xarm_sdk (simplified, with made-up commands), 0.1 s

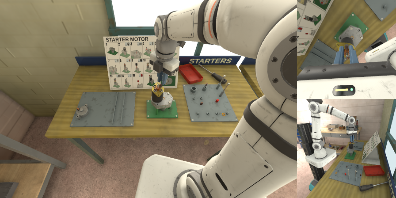R 421 207 197, 0 0 -100, -52 -86 0, 14. Camera -3 167 605, 60 14 -79, 23 -97 0
arm.set_servo_cartesian([421.3, 206.7, 196.9, -179.9, 0.0, -31.1])
arm.set_gripper_position(105)

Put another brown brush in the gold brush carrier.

arm.set_servo_cartesian([423.5, 197.3, 207.5, -179.9, 0.0, -36.9])
arm.set_gripper_position(152)
